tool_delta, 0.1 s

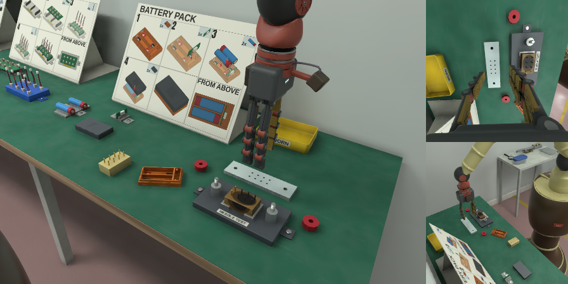R 113 358 533, 0 100 0, -55 0 -83, 58. Base. Camera 452, 2 55 84, 100 -4 0

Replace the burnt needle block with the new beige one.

R507547494499500500494 B500500500
